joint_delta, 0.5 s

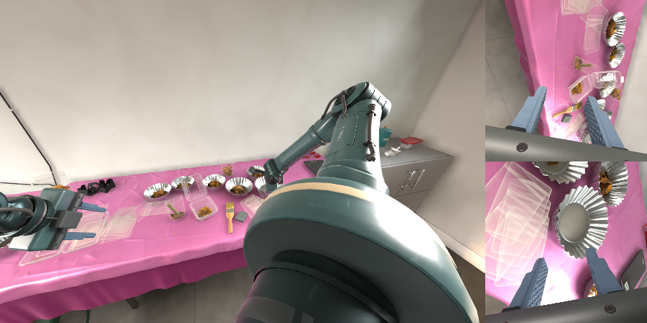R joints 6 113 -57 107 -137 38 24, 280 -670 161, 22 -56 -80, 31 -74 60, 50. L joints 67 1 -54 76 -122 80 -94, 546 -122 299, 26 -53 -81, 35 -73 59, 50. Torso joints 421. Camera 76 -77 634, 45 -74 -49, -85 -52 0

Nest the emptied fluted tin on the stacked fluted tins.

done
